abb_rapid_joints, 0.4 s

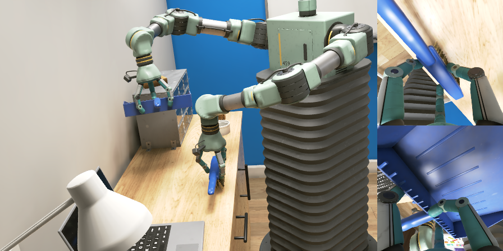R joints 112 34 -116 72 -89 95 2, 592 -238 1091, -1 16 -99, -100 -1 1, 71, tips 0 -58 147, -12 -7 115, -52 26 146. L joints 82 8 -102 75 -116 86 -2, 527 -19 874, -4 -8 -100, 71 -70 3, 59, tips 0 23 147, 36 -24 147, -39 -23 147. Torso joints 413. Camera 1325 1053 1542, -52 -78 -35, -80 59 -13
T_ROB_R: MoveAbsJ [112.3,34.4,-115.7,72.1,-89.2,95.2,1.8], vmax, fine, tool0;
T_ROB_R: g_MoveTo 70.8;
T_ROB_R: Set_thumb [0.0,-58.1,146.6];
T_ROB_R: Set_index [-12.3,-6.9,115.0];
T_ROB_R: Set_middle [-51.9,25.9,146.4];
T_ROB_L: MoveAbsJ [82.4,8.1,-101.7,75.0,-115.5,85.9,-2.3], vmax, fine, tool0;
T_ROB_L: g_MoveTo 58.6;
T_ROB_L: Set_thumb [0.0,23.1,146.9];
T_ROB_L: Set_index [36.3,-24.5,146.8];
T_ROB_L: Set_middle [-38.9,-22.7,147.0];
Set_torso [412.7];

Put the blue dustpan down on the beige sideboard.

T_ROB_R: MoveAbsJ [100.7,29.4,-115.4,66.4,-91.0,86.7,7.1], vmax, fine, tool0;
T_ROB_R: g_MoveTo 72.2;
T_ROB_R: Set_thumb [0.0,-55.4,146.7];
T_ROB_R: Set_index [-17.9,-10.4,106.3];
T_ROB_R: Set_middle [-47.6,28.6,146.6];
T_ROB_L: MoveAbsJ [81.0,7.7,-102.1,73.8,-116.0,84.9,-2.2], vmax, fine, tool0;
T_ROB_L: g_MoveTo 43.8;
T_ROB_L: Set_thumb [0.0,8.5,141.0];
T_ROB_L: Set_index [33.7,-12.9,145.2];
T_ROB_L: Set_middle [-36.8,-12.1,146.0];
